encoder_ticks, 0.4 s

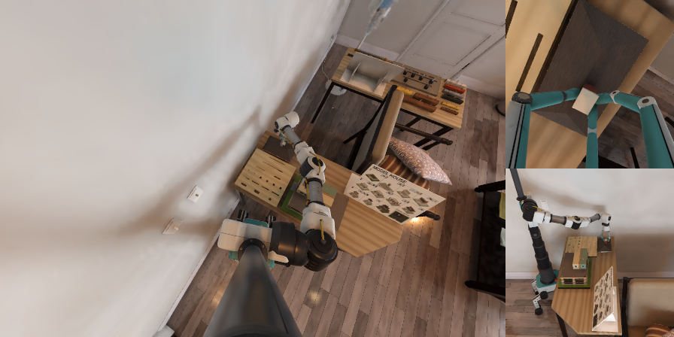R joints 65 6 -77 42 66 -78 54, 717 -95 69, 1 0 -100, 95 -32 1, 14, tips 0 -21 198, 6 7 196, -4 8 196. Torso joints 510. Base. Camera 34 6 1213, 35 7 -93, 20 -98 0
2791,2122,1168,2527,2798,1163,2664,14,0,-21,198,6,7,196,-4,8,196,510,0,0,2048

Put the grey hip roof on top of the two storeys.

2802,2138,1155,2560,2813,1154,2680,10,0,7,188,0,-13,189,1,-15,190,510,0,0,2048
